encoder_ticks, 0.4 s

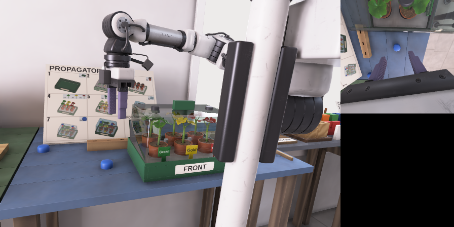R joints 0 110 -78 115 -66 92 1, 435 365 161, -1 -2 -100, -89 -46 1, 56. Torso joints 567. Base. Camera -192 327 301, 96 -17 -21, -16 -98 8
2047,3303,1162,3357,1300,3099,2054,56,567,0,0,2048

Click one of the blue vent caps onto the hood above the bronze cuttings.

1992,3235,1043,3370,1183,3017,2027,56,567,0,0,2048
